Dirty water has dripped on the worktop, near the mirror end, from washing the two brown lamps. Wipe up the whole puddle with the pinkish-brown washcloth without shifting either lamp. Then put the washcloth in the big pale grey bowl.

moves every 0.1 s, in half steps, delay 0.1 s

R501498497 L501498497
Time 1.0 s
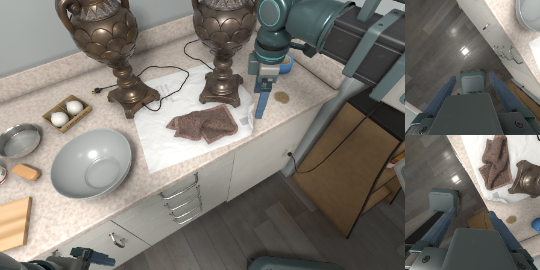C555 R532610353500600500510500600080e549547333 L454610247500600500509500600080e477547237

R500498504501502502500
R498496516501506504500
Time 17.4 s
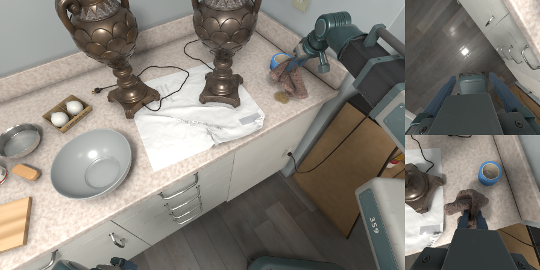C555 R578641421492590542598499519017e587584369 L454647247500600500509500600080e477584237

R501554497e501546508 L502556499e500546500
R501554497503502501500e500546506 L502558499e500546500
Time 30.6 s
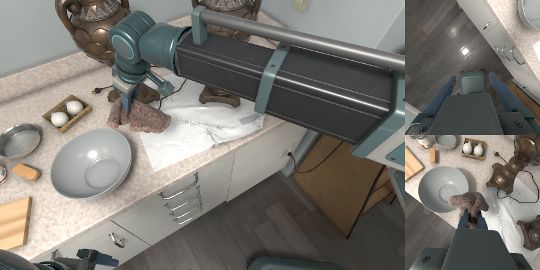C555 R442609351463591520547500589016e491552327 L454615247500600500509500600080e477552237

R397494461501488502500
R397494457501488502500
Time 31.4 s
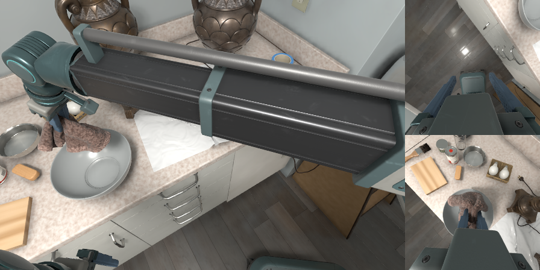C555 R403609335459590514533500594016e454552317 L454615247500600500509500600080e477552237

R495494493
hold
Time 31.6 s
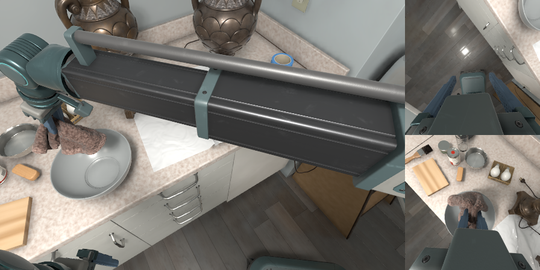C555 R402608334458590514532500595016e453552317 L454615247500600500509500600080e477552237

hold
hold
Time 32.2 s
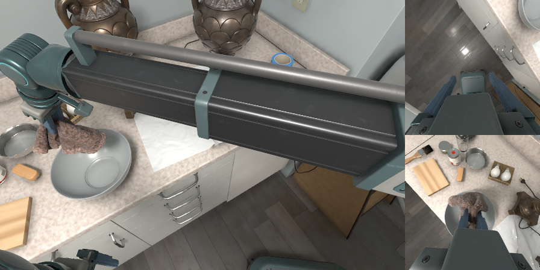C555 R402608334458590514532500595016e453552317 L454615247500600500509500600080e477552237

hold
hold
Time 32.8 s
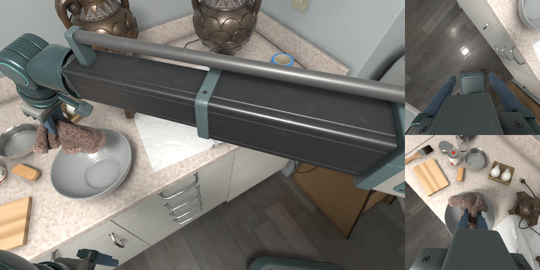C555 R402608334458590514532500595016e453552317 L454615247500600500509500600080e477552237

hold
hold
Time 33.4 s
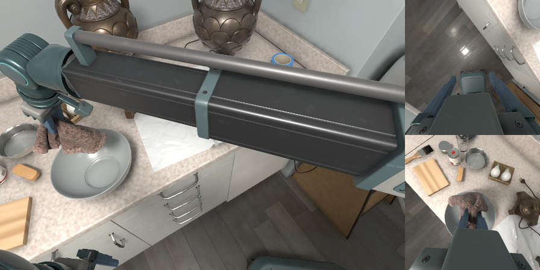C555 R402608334458590514532500595016e453552317 L454615247500600500509500600080e477552237

hold
hold
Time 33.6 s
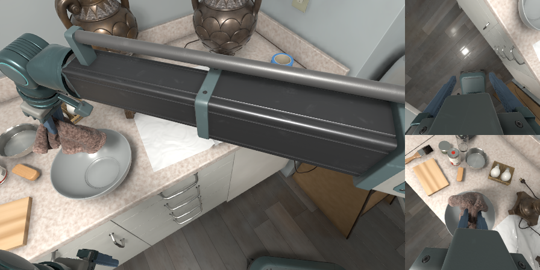C555 R402608334458590514532500595016e453552317 L454615247500600500509500600080e477552237

hold
hold
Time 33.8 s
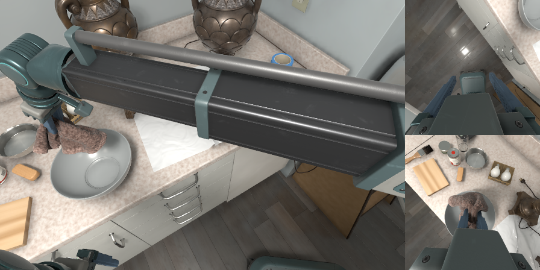C555 R402608334458590514532500595016e453552317 L454615247500600500509500600080e477552237

hold
hold
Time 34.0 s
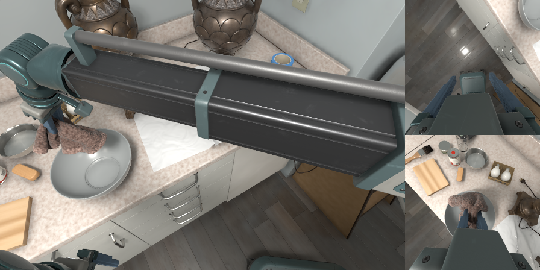C555 R402608334458590514532500595016e453552317 L454615247500600500509500600080e477552237

hold
R504498499 L504498499
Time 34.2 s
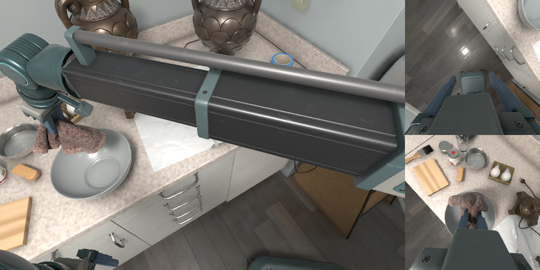C555 R402608334458590514532500595016e453552317 L454615247500600500509500600080e477552237

R504504499 L504504499
R502514499e498518501 L502514499e500518500
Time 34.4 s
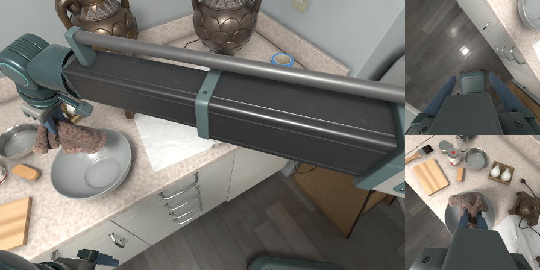C555 R402609334458590514532500595016e453552317 L454615247500600500509500600080e477552237

R501524497e496528500 L501526497e497528499
R501536497e496538500 L501536497e497538499
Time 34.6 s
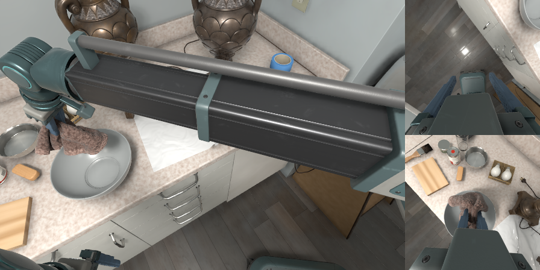C555 R402612334458590514532500595016e453555317 L454618247500600500509500600080e477555237

R501544497e494544500 L501544497e500544500
R502552499e491546504 L502552499e500546500
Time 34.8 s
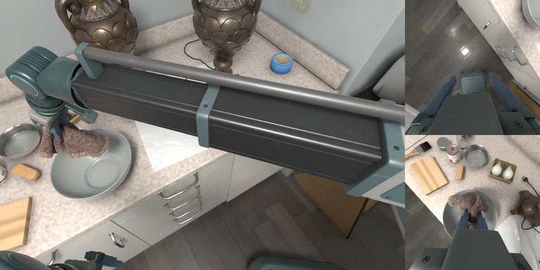C555 R402617334458590514532500595016e453560317 L454623247500600500509500600080e477560237

R504554499e491546504 L502556499e500546500
R504554499e493546503 L504556499e500546500
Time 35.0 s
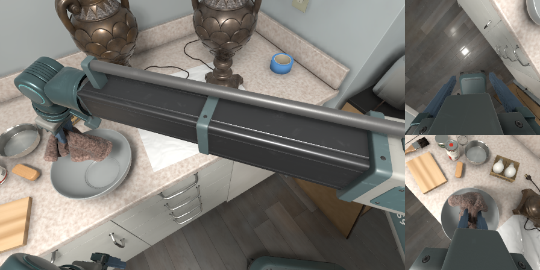C555 R402622334459590514532500595016e452565317 L454628247500600500509500600080e477565237

R501554497e494546500 L504556499e500546500
R501552497e494546500 L502556499e500546500
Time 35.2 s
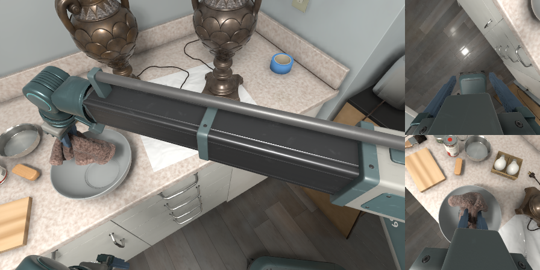C555 R402626334460591514532500595016e452567317 L454632247500600500509500600080e477567237

R502550499e498546501 L502556499e498546501
R502550499e498546501 L502556499e498546501
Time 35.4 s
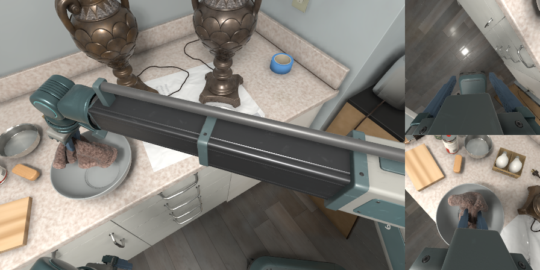C555 R402632334460590514532500595016e452575317 L454638247500600500509500600080e477575237

R502550499e498546501 L501554497e500546500
R503552497e496546500 L501556497e497546499
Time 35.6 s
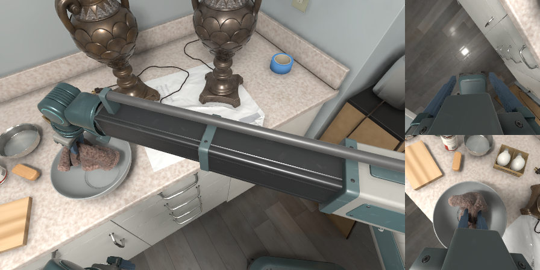C555 R402637334460590514532500595016e452580317 L454643247500600500509500600080e477580237

R503552497e496546500 L501556497e499546498
R502552499e494546502 L504558499e500546500
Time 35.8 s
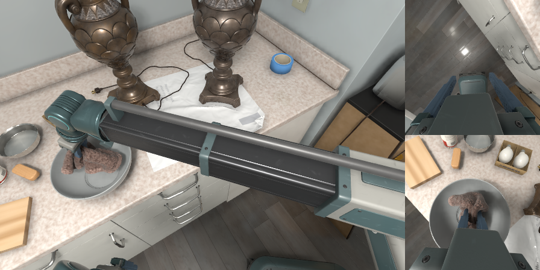C555 R402642334460590514532500595016e452585317 L454648247500600500509500600080e477585237

R502550499e496546501 L502554499e500546500
R502552499e496546501 L502556499e500546500
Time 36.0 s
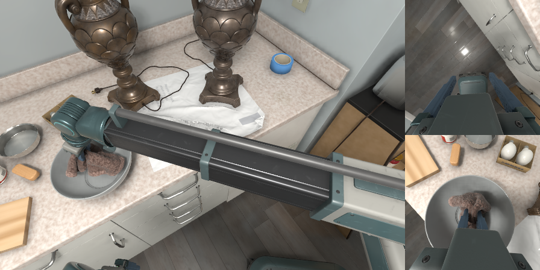C555 R402647334460590514532500595016e452590317 L454653247500600500509500600080e477590237

R501550497e496546500 L502554499e498546501
R501552497e496546500 L502556499e500546500
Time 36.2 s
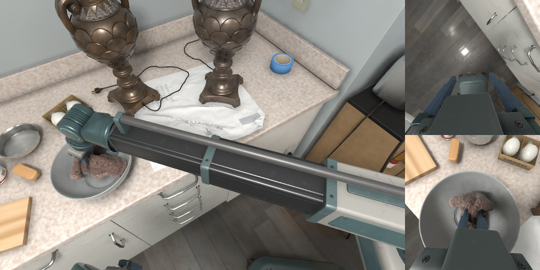C555 R402652334460590514532500595016e452595317 L454658247500600500509500600080e477595237

R502552499e496546501 L502556499e500546500
R502548499e498546501 L502552499e500546500
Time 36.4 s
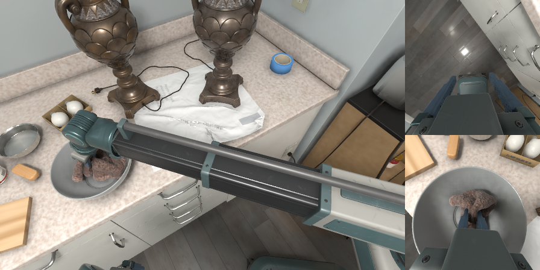C555 R402656334460590514532500595016e452597317 L454662247500600500509500600080e477597237

R502538499e506546498 L502544499e500546500
R504526499e506534498 L501530497e499534498
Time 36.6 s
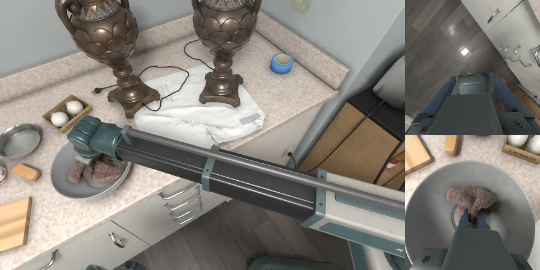C555 R402662334458590514532500595016e453605317 L454668247500600500509500600080e477605237

R504512499e500516500 L501512497e499516498
R501498497
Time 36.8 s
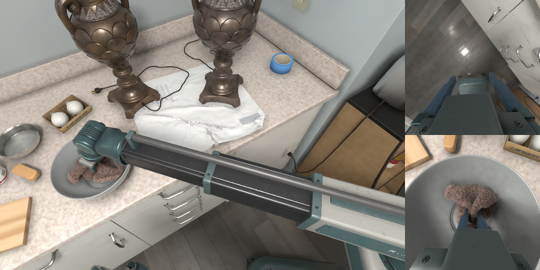C555 R402664334458590514532500595016e453607317 L454670247500600500509500600080e477607237

hold
hold
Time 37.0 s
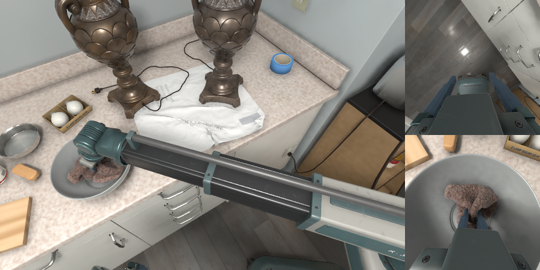C555 R402664334458590514532500595016e453607317 L454670247500600500509500600080e477607237

R502496499 L502496499
hold
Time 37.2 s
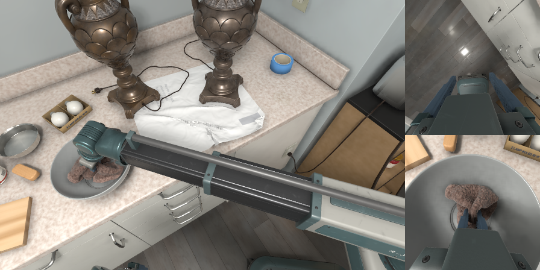C555 R402664334458590514532500595016e453607317 L454670247500600500509500600080e477607237

R502496499500500500540
R502496499500500500540
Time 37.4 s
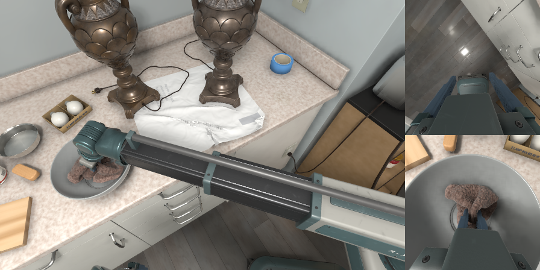C555 R402664334458590514532500595016e453607317 L454670247500600500509500600080e477607237

R501496497500500500540
R501496497500498500540
